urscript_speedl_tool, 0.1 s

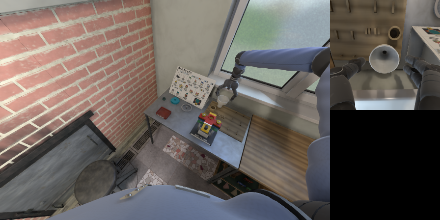R 542 720 761, -1 100 -1, -77 0 64, 105, tips 0 -65 177, 15 63 178, -15 63 178. Base. Head 2 50. Camera 1670, 0 77 64, 100 1 0

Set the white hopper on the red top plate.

speedl(in_tool([-0.017, 0.000, 0.025, 0.00, 0.00, 0.00]), a=5)
rq_move(78)
set_thumb([0.000, 0.000, 0.000])
set_index([0.000, 0.000, 0.000])
set_middle([0.000, 0.000, 0.000])
set_base([0.000, 0.000, 0.00])
set_head([0.00, 0.00])
